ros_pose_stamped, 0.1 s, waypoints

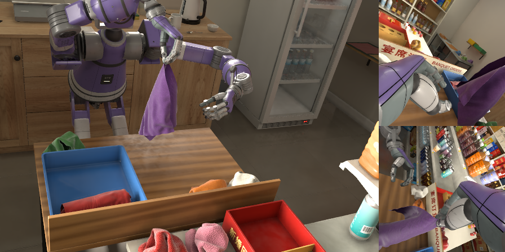R 520 73 431, 25 -18 -95, 58 81 0, 0, tips 13 43 125, 20 51 126, 4 51 126, -12 47 122. L 513 256 231, -14 -93 -34, -99 15 0, 28, tips 15 -25 124, 21 -69 125, 4 -68 125, -13 -69 122. Base. Camera 1634 -404 927, -75 41 -52, 39 91 16
right_pose: {position: {x: 0.5201, y: 0.0732, z: 0.4312}, orientation: {x: 0.301, y: 0.941, z: -0.047, w: 0.149}}
right_gripper: {position: 0.0000}
right_thumb: {thumb_x: 0.0132, thumb_y: 0.0428, thumb_z: 0.1247}
right_index: {index_x: 0.0200, index_y: 0.0509, index_z: 0.1257}
right_middle: {middle_x: 0.0039, middle_y: 0.0506, middle_z: 0.1255}
right_ring: {ring_x: -0.0123, ring_y: 0.0468, ring_z: 0.1216}
left_pose: {position: {x: 0.5128, y: 0.2561, z: 0.2312}, orientation: {x: 0.535, y: -0.621, z: 0.373, w: 0.434}}
left_gripper: {position: 0.0284}
left_thumb: {thumb_x: 0.0150, thumb_y: -0.0250, thumb_z: 0.1244}
left_index: {index_x: 0.0211, index_y: -0.0686, index_z: 0.1250}
left_middle: {middle_x: 0.0037, middle_y: -0.0682, middle_z: 0.1254}
left_ring: {ring_x: -0.0127, ring_y: -0.0688, ring_z: 0.1216}
base: {forward: 0.0000, left: 0.0000, turn_left: 0.000}

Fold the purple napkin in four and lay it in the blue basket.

right_pose: {position: {x: 0.5202, y: 0.0724, z: 0.4309}, orientation: {x: 0.300, y: 0.942, z: -0.047, w: 0.146}}
right_thumb: {thumb_x: 0.0171, thumb_y: 0.0619, thumb_z: 0.1173}
right_index: {index_x: 0.0195, index_y: 0.0389, index_z: 0.1212}
right_middle: {middle_x: 0.0044, middle_y: 0.0451, middle_z: 0.1230}
left_pose: {position: {x: 0.5128, y: 0.2561, z: 0.2312}, orientation: {x: 0.535, y: -0.622, z: 0.371, w: 0.434}}
left_gripper: {position: 0.0285}
left_thumb: {thumb_x: 0.0151, thumb_y: -0.0249, thumb_z: 0.1242}
left_middle: {middle_x: 0.0037, middle_y: -0.0681, middle_z: 0.1253}
left_ring: {ring_x: -0.0129, ring_y: -0.0685, ring_z: 0.1212}
base: {forward: 0.0002, left: -0.0006, turn_left: 0.000}
